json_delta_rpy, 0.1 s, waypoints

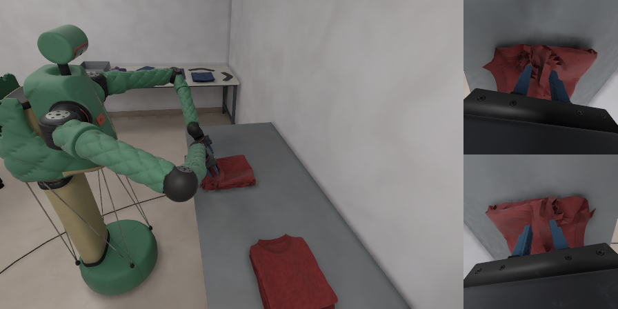R 700 -111 910, 44 1 -90, -90 0 -44, 33. L 702 103 909, 44 0 -90, 90 0 44, 34. Base. Camera 527 -1151 1814, 21 79 -58, 98 -22 5

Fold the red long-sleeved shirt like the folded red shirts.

{"right": {"position": {"x": 10.8, "y": 2.7, "z": -5.0}, "grip": 0.23}, "left": {"position": {"x": 9.8, "y": -2.2, "z": 0.0}, "grip": 0.28}, "base": {"forward": 0.6, "left": 0.0, "turn_left": 0.0}}
